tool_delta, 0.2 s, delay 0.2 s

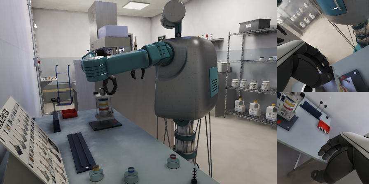R -4 135 1394, 0 100 0, -98 0 -18, 38, tips 14 20 124, 24 73 125, 7 73 125. L -173 186 1061, 0 100 0, -76 0 -64, 16, tips 15 -32 124, 24 -64 125, 6 -63 125. Base. Camera 393, -1 18 98, 100 3 0

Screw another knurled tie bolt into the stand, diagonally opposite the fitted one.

R500500500500500500500t500500500m500500500 L500498499500500505505t500503500i500498500m500497500 B500500500
